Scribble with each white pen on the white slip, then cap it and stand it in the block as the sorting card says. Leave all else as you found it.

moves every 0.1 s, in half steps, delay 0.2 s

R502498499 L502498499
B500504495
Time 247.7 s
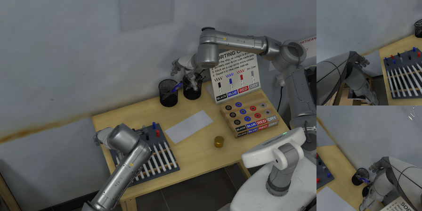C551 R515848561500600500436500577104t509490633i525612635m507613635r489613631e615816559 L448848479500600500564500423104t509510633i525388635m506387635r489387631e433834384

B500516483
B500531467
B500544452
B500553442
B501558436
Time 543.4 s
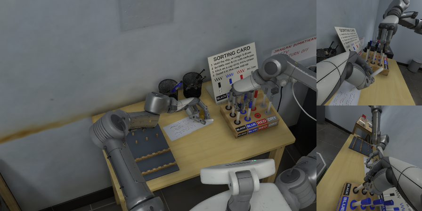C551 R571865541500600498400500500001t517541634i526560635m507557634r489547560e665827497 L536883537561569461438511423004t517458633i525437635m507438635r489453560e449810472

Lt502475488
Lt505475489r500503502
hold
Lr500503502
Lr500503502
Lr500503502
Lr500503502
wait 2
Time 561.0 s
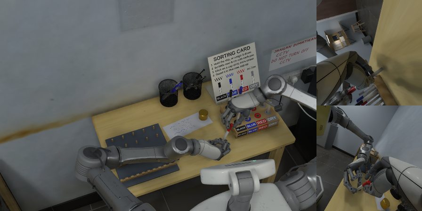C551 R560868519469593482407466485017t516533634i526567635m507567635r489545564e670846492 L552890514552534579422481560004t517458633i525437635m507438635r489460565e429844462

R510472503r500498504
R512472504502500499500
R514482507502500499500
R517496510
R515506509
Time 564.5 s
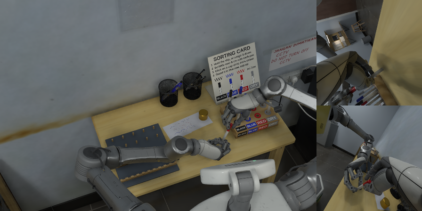C551 R560869519470594484407467484008t517539634i525563635m507562636r489543571e670845492 L552890514552534579422481560008t517461634i525436635m507437635r489460565e429844462

Rt500499500i500495500 Lt499504500i500495500m500495500
Ri500495500 Lt498511500i500491500m500490500r500498503
Rt501506498i500500499m499496499 Lt498514501i500489500m500489500r500498504
Rt502513496i499498498m499494498r500501497 Lt498513500i500488500m500489500r500498504
Rt501512497r500500497 Lt498511500i500489500m500490500r500498504
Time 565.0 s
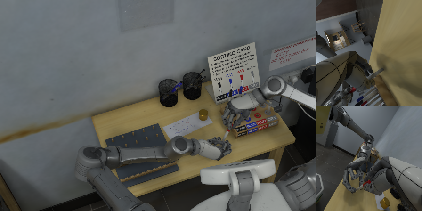C551 R560869519470594484407467484006t516537635i526558636m507560635r489543571e670845492 L552890514552534579422481560022t516467634i525429635m507429635r489459566e429844462

Rt501511497i499496498m500495498r500500497 Li500493500
Rt501510497i499494498r500500497 Li500498500
Rt501510497m500494498r500500497
Rt501511496r500501497
Rt501511496r500501497
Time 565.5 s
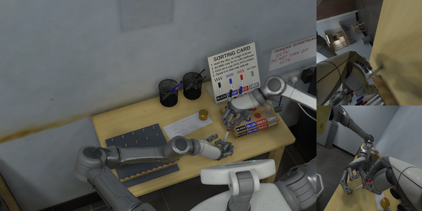C551 R560869519470594484407467484002t517541634i526559635m507559635r489544567e670845492 L552890514552534579422481560047t513481634i525417635m507418635r489457571e429844462

Rt501511496i498495498m500494497r500501497 L494492490
Rt501511496r500501497 L484482476
R503490503t501512496i498494498m499493496r500501497 L479472470494490496500
R514476514t501512496r500501498 L478466472482476492500
R517456517505506491500t501513496r500501499 L481464480469460487500
R508438510510514477500t501513496 L484464487463448483500
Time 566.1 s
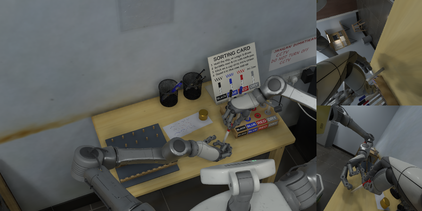C551 R560868519470594484407467484002t517541634i525559635m507559635r489545561e670845492 L549887510550535580420483558047t513481634i525418635m507418635r489457571e426840460

R508426503515520462500t501513495 L485466491458442480500
R518426508520524453500t501514495i499493497m500493497 L484466493455440479500
R551442518517520463500t500514495 L485468495455440479500
R589470533510510481500t500514495i498493497 L486466497457440479500
R614492547t500514495m500492496 L487466499456440481500e521448509
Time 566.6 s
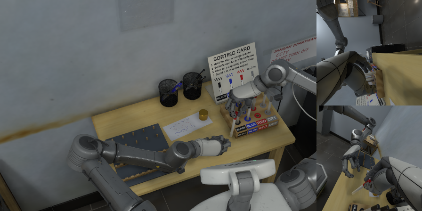C551 R566853523492600496400492495001t517541634i526559635m506558635r489546560e668827494 L543879508520558579402511517047t513481634i525418635m507417635r489457571e427824461

R617500556t500514495 L485466500456440481500e522440506
R589500566t500514495 L484468502455440479500e526442505
R542500578t500514495 L481468506455440479500e524442501
R509508570t500514495 L482476529458442480500e529446503
R496520545t500514495 L486486566458442482500
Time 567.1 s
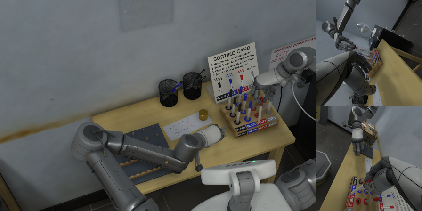C551 R592850537500600500400500500001t517541634i525559635m507558635r489546560e676820484 L538872507496585553413523457047t513481634i525418635m507417635r489457571e433811463

R496522521t500514495 L495496599463450483500
R499514507t500514495 L500506618473462487500
Rt499514495 L503514630478470489500e558508537
Rt499513495 L503518635481472490500e568516541
Rt499513495 L503524626485474491500e570524541
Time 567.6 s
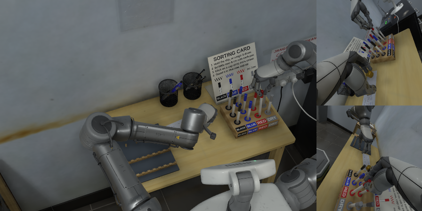C551 R593854548500600500400500499001t517541634i525559635m507558635r489546560e671825490 L535871525494598516447511416047t513481634i525418635m507417635r489457571e442802467

Rt499514495 L503536609488478492500e568538540
Rt499514495 L501542577493486494500
Rt499514495 L500544537
Rt499514496 L499536509
Rt499514496 L497520499
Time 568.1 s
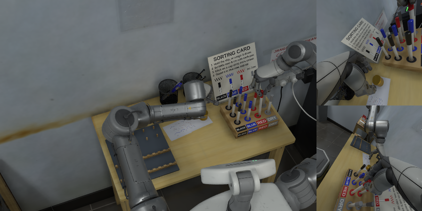C551 R593854548500600500400500499001t517541634i525559635m507558635r489546560e671825490 L536879554500600499466499406047t513481634i525418635m507417635r489457571e459808476

Rt499514496 L499508498502500499500
Rt499514495
Rt499514495
Rt499514495
Rt499514495
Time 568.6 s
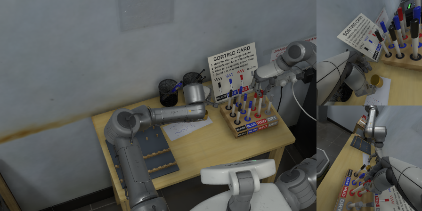C551 R593854548500600500400500499002t517541634i525559635m507558635r489546560e672825490 L536885556500600500466500406047t513481634i525418635m507417635r489457571e459813477

Rt498514495
Rt498514495
Rt498514495
Rt498514495
Rt498514495
Rt498514495
Rt498514495 L497496497
Rt498514495
Rt498514495
Rt498513495i499494498 L499498496
Rt498513495
R497498499t497513495 L499502496
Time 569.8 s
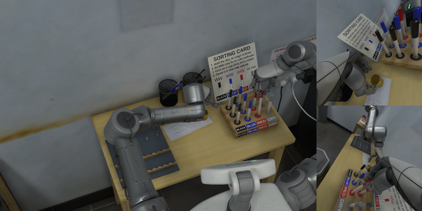C551 R593854548500600500400500499001t517541634i525559635m507558635r489546560e672825490 L536885556500600500466500406047t513481634i525418635m507417635r489457571e459813477

R496500500t497513495 L499516498
R494500502t497513495 L502532499
R496502501t497513496m500491496 L503540501498500501500
R497504499t497513496 L500538500
R499504496t497513496 L499534498
